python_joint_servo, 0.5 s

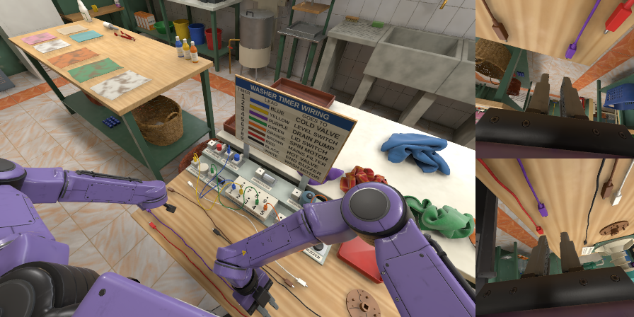R joints 88 -15 48 100 79 96 13, 201 -42 92, -20 -60 -77, 92 -40 7, 21. L joints 97 73 35 111 10 81 -62, 398 502 82, 21 59 -78, -96 28 -5, 21. Torso joints 826. Base. Camera 123 26 798, 62 20 -76, 32 -95 0
right.servo_j([1.543, -0.257, 0.841, 1.751, 1.380, 1.669, 0.219])
right.gripper.move(0.021)
left.servo_j([1.701, 1.279, 0.604, 1.936, 0.177, 1.414, -1.085])
left.gripper.move(0.021)
torso.move(0.826)
base.move(0.000, 0.000, 0.000)

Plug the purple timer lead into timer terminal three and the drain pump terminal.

right.servo_j([1.387, -0.301, 0.796, 1.611, 1.314, 1.823, 0.040])
left.servo_j([1.617, 1.189, 0.546, 1.934, -0.011, 1.547, -1.007])
torso.move(0.827)
